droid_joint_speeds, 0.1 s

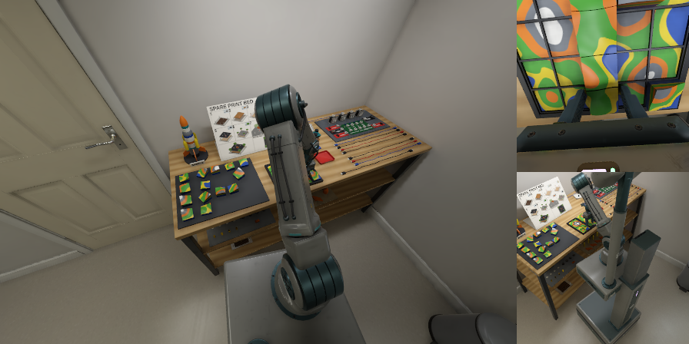R joints -8 45 -38 112 44 39 114, 501 -172 28, 0 0 -100, 14 -99 0, 55. Torso joints 566. Base. Camera 0 135 715, 64 -13 -75, -19 -98 0

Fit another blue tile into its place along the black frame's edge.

[-0.04, -0.04, -0.05, 0.00, -0.04, 0.05, 0.04, 0.50, 0.001, 0.000, 0.000, 0.00]
